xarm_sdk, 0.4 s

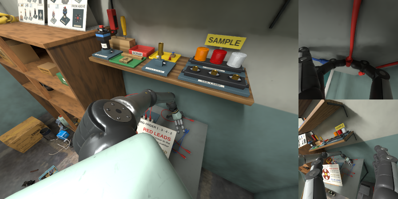R 407 -222 576, 51 86 -7, 80 -50 -34, 126, tips 0 -75 145, 23 74 147, 0 74 147, -23 74 147. L 610 411 3, 31 -46 -83, 70 70 -13, 9, tips 0 15 127, 23 -97 134, 0 -12 129, -23 -97 134. Base. Head 61 43. Camera 93 72 810, 35 64 -68, 88 -48 0
right.set_servo_cartesian([407.2, -221.8, 575.7, -101.7, -69.7, -19.5])
right.set_gripper_position(850)
right.move_thumb(0.0, -75.3, 145.1)
right.move_index(23.0, 73.6, 146.7)
right.move_middle(0.0, 73.6, 146.7)
right.move_ring(-23.0, 73.6, 146.7)
left.set_servo_cartesian([609.5, 411.0, 3.3, -171.3, 32.9, 139.7])
left.set_gripper_position(63)
left.move_thumb(0.0, 14.8, 126.9)
left.move_index(23.0, -97.0, 134.1)
left.move_middle(0.0, -12.2, 129.4)
left.move_ring(-23.0, -96.6, 134.2)
base.move(0.0, 0.0, 0.0)
head.move(61.1, 43.1)

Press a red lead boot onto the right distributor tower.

right.set_servo_cartesian([408.1, -221.9, 575.4, -101.5, -69.6, -19.7])
left.set_servo_cartesian([609.8, 410.3, 19.9, -171.3, 32.9, 139.7])
left.set_gripper_position(0)
left.move_thumb(0.0, 0.3, 118.7)
left.move_index(23.0, -86.4, 140.7)
left.move_middle(0.0, 10.8, 114.4)
left.move_ring(-23.0, -88.1, 140.0)
head.move(61.0, 43.1)
